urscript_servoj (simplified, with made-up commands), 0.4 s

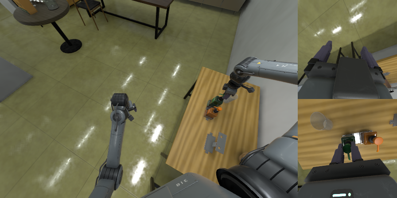R joints -45 110 1 84 -59 10 57, 306 -681 910, -20 -17 -97, -65 76 0, 25. L joints 17 -7 -28 97 5 -115 24, 462 29 907, 0 0 -100, 0 -100 0, 94. Torso joints 461. Camera 216 -24 1572, 39 -16 -91, -38 -92 0
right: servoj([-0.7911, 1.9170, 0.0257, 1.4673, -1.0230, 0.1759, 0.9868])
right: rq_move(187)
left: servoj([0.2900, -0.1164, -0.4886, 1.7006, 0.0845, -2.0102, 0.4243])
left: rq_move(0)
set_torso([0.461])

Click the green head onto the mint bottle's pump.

right: servoj([-0.7508, 1.9084, 0.0064, 1.4774, -1.0373, 0.1684, 0.9803])
right: rq_move(203)
left: servoj([0.2914, -0.1176, -0.4890, 1.7009, 0.0847, -2.0116, 0.4249])
